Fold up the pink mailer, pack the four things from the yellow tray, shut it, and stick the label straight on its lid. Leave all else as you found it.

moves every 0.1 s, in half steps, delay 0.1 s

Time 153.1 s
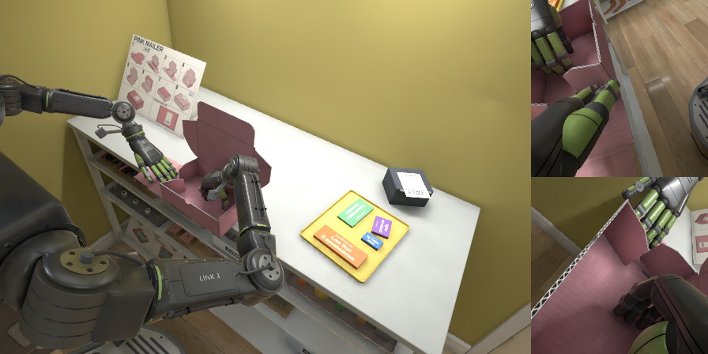C541 R476681422505600507419500559053t515513625i521581626m504581625r487580621l473583610e506640334 L418681444484598486413493548029t555396574i526358598m504346602r483356597l460377585e337610442

L529500490
Li501499498
Rt499501500i500504500 Li501499498
hold
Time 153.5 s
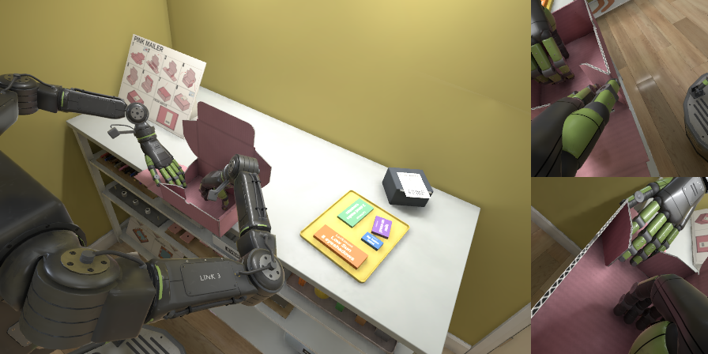C541 R476681422505600507419500559053t515513625i521582625m504581625r487580621l473583610e506640334 L423681443481597487415490552029t555396574i526357597m504347602r483356597l460377585e346609444

Ri500504500
hold
Ri500503501 Li502500500
hold
Li502500501
hold
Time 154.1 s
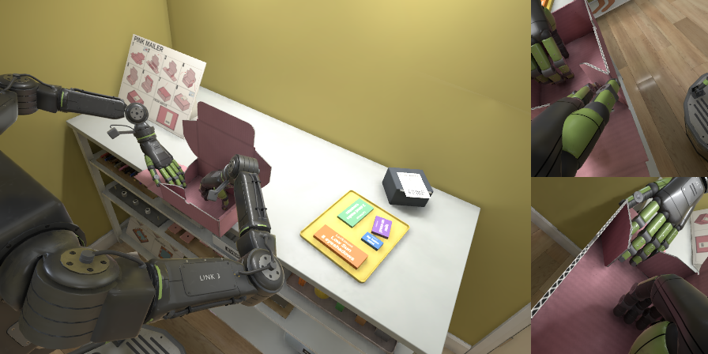C541 R476681422505600508419499559053t515513624i521581626m504581625r487580621l473583610e506640334 L423681443481597487415490552030t555396574i526357596m504347601r483356597l460377585e346609444

Ri500503500 Li502500500
Li501501501
hold
Rt499502500 Li501499499
Ri499502500 L499500499i501499498
Li501500499
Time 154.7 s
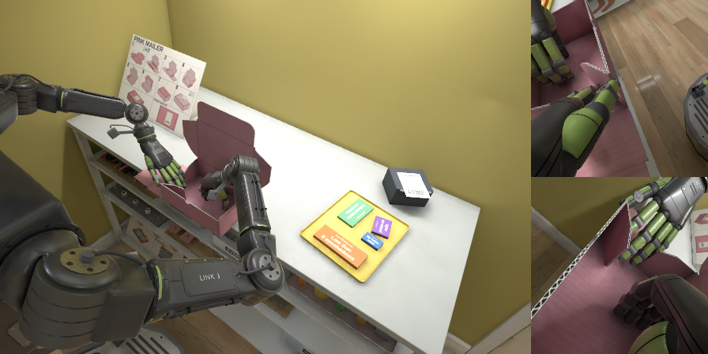C541 R476681422505600507419500559053t515513624i521581625m504581625r487580621l473583610e506640334 L423681443481597487415490552030t555396574i527357597m504347601r483356597l460377585e346609444

Li501500499
Rt499503500
Ri500501501 Li501500500
L496500501i501501501
L463496512502494493500
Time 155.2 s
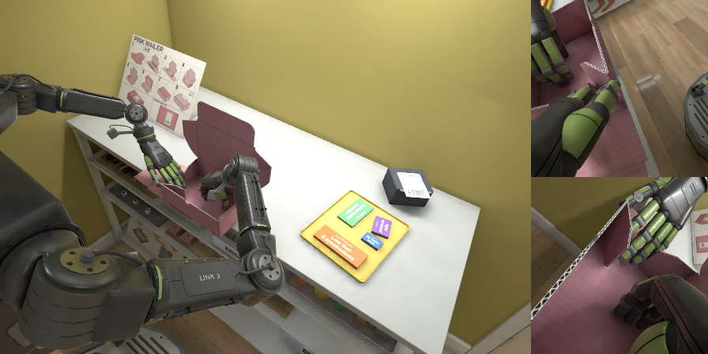C541 R476681422505600507419500559054t515513624i521581625m504581625r487580621l473583610e506640334 L423681443481597487415490552030t555396574i527356596m504347601r483356597l460377585e346609444

L424492526504488483500
Ri500501500 L409492531504486475500i501500500
L421494526500486470500
Ri500501500 L443498514499486469500i499499500
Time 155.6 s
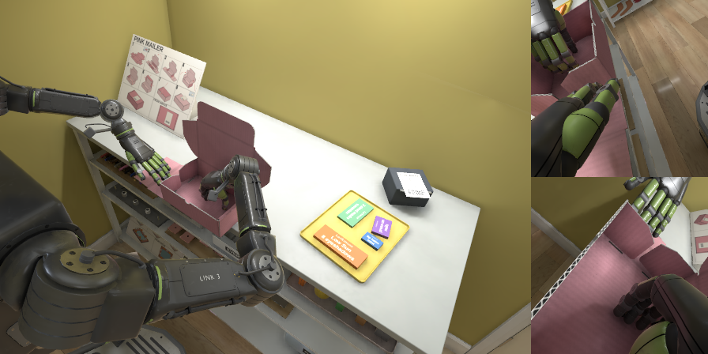C541 R476681422505600508419499559054t515512624i521581626m504581625r487580621l473583610e506640334 L408680447495599489410501544029t555396574i528357597m504347601r483356597l460377585e329609439

L456500505497486467500
Rt499504500 L463500501495486467500
L463500501495484467500
Rt500505500 L462502502496484466500
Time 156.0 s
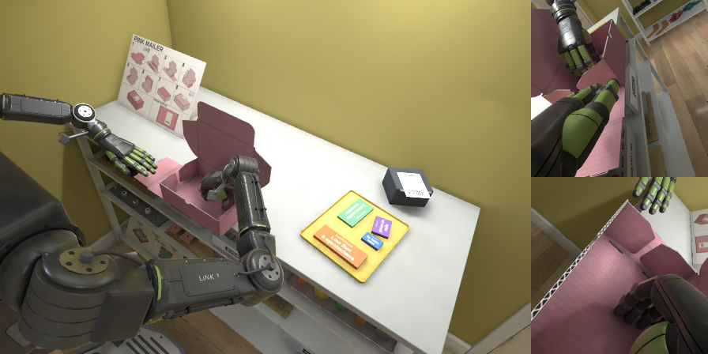C541 R476681422505600508419499559054t515512624i521581625m504581625r487580621l473583610e506640334 L399680449521597487409524534030t555396574i527356597m504347601r483356597l460377585e313610430

L464504502497486467500
Ri501500500 L477506502497488476500
L490508501498492483500
L497508503498494489500e492518488
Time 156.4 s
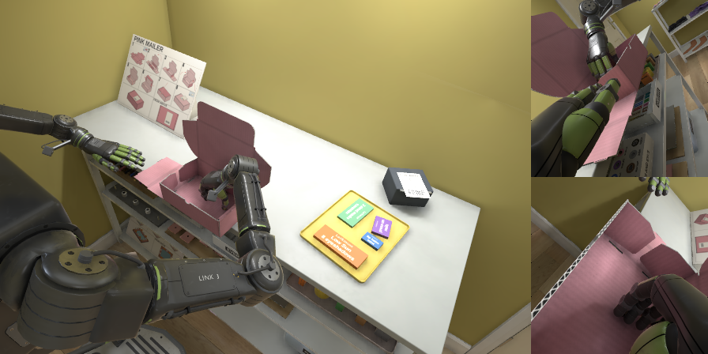C541 R476681422505600508419500559054t515512624i521581625m504581625r487580621l473583610e506640334 L393681449542590488413544524030t555396574i527356597m504347601r483356597l460377585e305609424

L499506501499494490500e491530484
Rt500505501 L497508500499494490500e487532479
L493508501498494489500e486538475
L490510504497490484500e486546470
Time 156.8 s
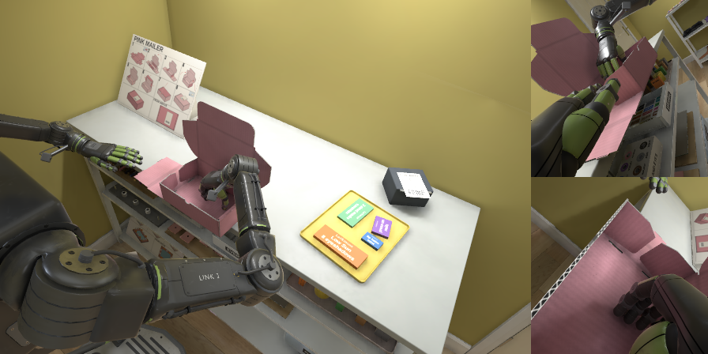C541 R476681422505600507419500559054t515513624i521581625m504581625r487580621l473583610e506640334 L393682449550586489416551521030t555396574i527356597m504347601r483356597l460377585e303614421

Rt499505500i500499501 L488514505497488481500e486554461
L490518504497486479500e491562457
L487520506497484476500e496572450
L485524508496482471500e500580443
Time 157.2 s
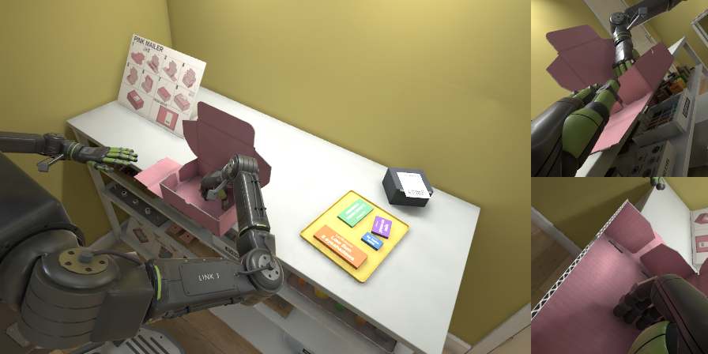C541 R476681422505600508419500559053t515513625i521581626m504581625r487580621l473583610e506640334 L390685450563577492423563512030t555396574i527356597m504347601r483356597l460377585e300625413

Rt500506499 L484526506496482469500e510582442
Ri500499500 L486524505496482471500e515572448
L493514504498488483500e512542468
Le505516490
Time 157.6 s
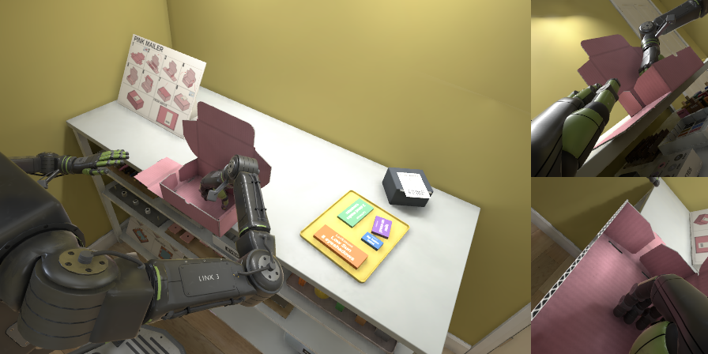C541 R476681422505600508419499559052t515514624i521580626m504581625r487580621l473583610e506640334 L387690451578562499438578501030t555396574i527356597m504347601r483356597l460377585e302642401

hold
Rt500504500
hold
Rt500503500
hold
Rt500503501 L504498502
Rt500502501
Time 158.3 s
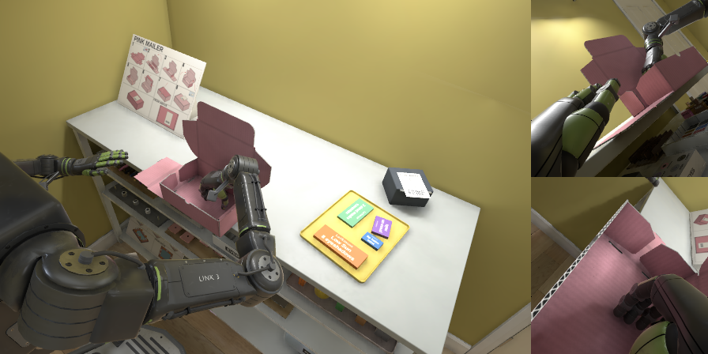C541 R476681422505600508419499559051t515515624i521580625m504581625r487580621l473583610e506640334 L387690452579562500438579501030t555396574i527356597m504347601r483356597l460377585e302644400

hold
L503500500
hold
Rt501501500i501499500 Lt505503501i500502502m500500501
Lt520520513i498510511m500507508r500502503l500501501
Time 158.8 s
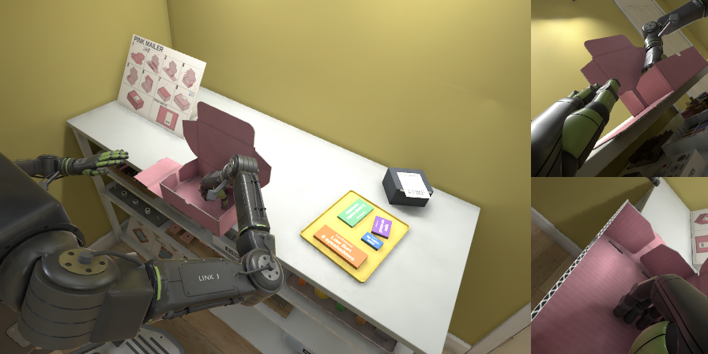C541 R476681422505600508419500559051t515515625i521580626m504581625r487580621l473583610e506640334 L388690452579562500438579501030t555396574i527356597m504347601r483356597l460377585e302644400

Lt521549531i496519517m500523517r501509509l502504504
Rt501501500 Lt496575544i496527520m500534519r504525519l505508509
Lt453588538i497526516m500535514r504529519l509513513
Rt501500500 Lt442568518i498516508m500521506l509515513
